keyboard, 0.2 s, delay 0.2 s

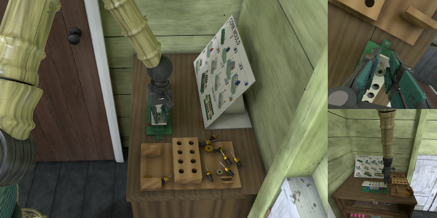R -14 920 801, -1 100 -1, -98 -1 -20, 20. Base. Camera 1852, 0 74 67, 100 0 0

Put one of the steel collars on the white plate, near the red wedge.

> f4 x6
